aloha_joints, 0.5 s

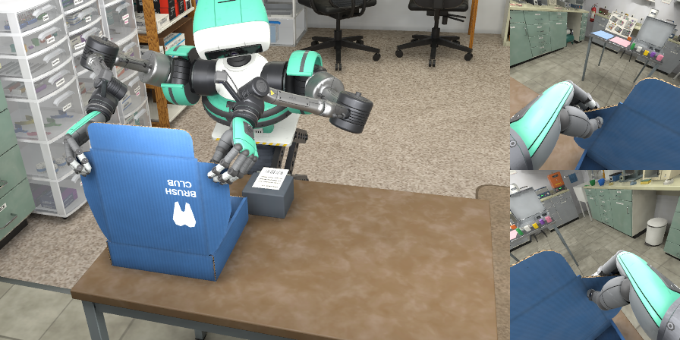R joints 146 33 -115 79 72 -51 123, 792 -143 289, 57 52 -64, 66 -75 -2, 5, tips 13 36 124, 21 55 127, 4 56 126, -13 63 122, -27 50 109. L joints 114 38 -67 84 49 -70 106, 773 146 293, 53 -55 -65, -72 -69 -1, 2, tips 15 -40 124, 21 -56 126, 3 -57 126, -13 -59 122, -29 -48 108. Torso joints 79. Base. Camera 1814 587 926, -83 -27 -49, -29 96 -5
[1.992, 0.671, -1.167, 1.471, 0.862, -1.226, 1.844, 0.02, 0.015, -0.040, 0.124, 0.021, -0.056, 0.126, 0.003, -0.057, 0.126, -0.013, -0.059, 0.122, -0.029, -0.048, 0.108, 2.550, 0.582, -2.015, 1.376, 1.253, -0.894, 2.149, 0.05, 0.013, 0.036, 0.124, 0.021, 0.055, 0.127, 0.004, 0.056, 0.126, -0.013, 0.063, 0.122, -0.027, 0.050, 0.109, 0.079, 0.000, 0.000, 0.000]

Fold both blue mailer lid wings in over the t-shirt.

[1.957, 0.714, -1.142, 1.495, 0.884, -1.153, 1.822, 0.27, 0.015, -0.026, 0.125, 0.021, -0.068, 0.126, 0.003, -0.068, 0.126, -0.013, -0.070, 0.122, -0.027, -0.071, 0.109, 2.524, 0.682, -1.984, 1.412, 1.292, -0.773, 2.006, 0.34, 0.016, 0.021, 0.124, 0.021, 0.075, 0.124, 0.004, 0.068, 0.126, -0.013, 0.073, 0.122, -0.027, 0.072, 0.109, 0.079, 0.000, 0.000, 0.000]
